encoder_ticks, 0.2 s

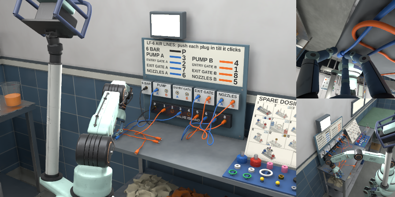R joints -39 61 43 8 100 120, 370 400 873, -55 -15 -82, 18 -98 5, 15, tips 0 -32 146, 3 3 144, -9 4 148. Torso joints 230. Base. Camera -728 -995 1677, 67 67 -32, 70 -71 -3
1602,2743,2541,2144,3183,3416,15,0,-32,146,3,3,144,-9,4,148,230,0,0,2048

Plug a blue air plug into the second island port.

1602,2749,2539,2143,3179,3416,15,0,-32,146,6,3,145,-7,4,146,230,0,0,2048
